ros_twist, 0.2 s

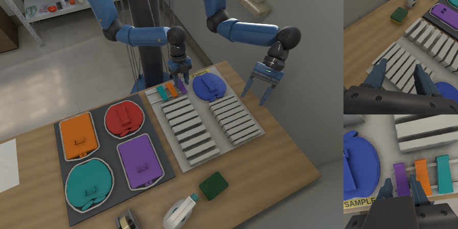R 377 61 49, 31 4 -95, 14 -99 0, 40. L 614 258 168, 45 -52 -73, -77 -64 -2, 60. Base. Camera 901 -142 741, -47 14 -87, 29 96 0

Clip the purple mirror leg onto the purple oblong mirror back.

right_twist: {linear: {x: 0.003, y: -0.002, z: -0.057}, angular: {x: 0.00, y: 0.00, z: 0.00}}
right_gripper: {position: 0.040}
left_twist: {linear: {x: 0.000, y: 0.000, z: 0.000}, angular: {x: 0.00, y: 0.00, z: 0.00}}
left_gripper: {position: 0.060}
cmd_vel: {linear: {x: 0.000, y: 0.000}, angular: {z: 0.00}}
